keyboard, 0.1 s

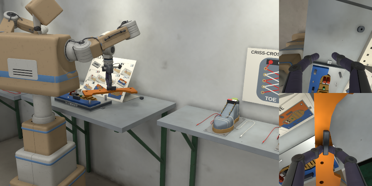R -191 466 1760, 0 100 0, 36 0 -93, 7, tips 0 -12 145, 0 12 146. L -644 432 1965, 0 100 0, 39 0 92, 30, tips 0 23 146, 0 -23 147. Base. Camera 593, 0 28 96, 100 0 0

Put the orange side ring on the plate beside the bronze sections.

R> a11 r3 w7 e4 x7
